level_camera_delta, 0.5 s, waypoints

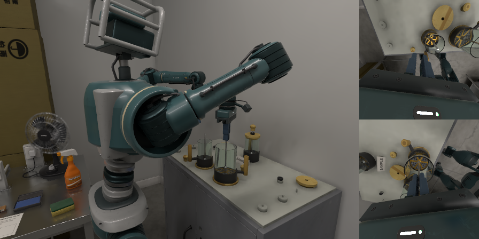R 187 280 836, 0 100 1, -50 0 -86, 5. L 86 252 1027, 1 100 1, 21 1 -98, 15. Base. Camera 487, -1 23 97, 100 2 0

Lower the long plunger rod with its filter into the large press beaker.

R499524500500500500515 L500500501 B500500500
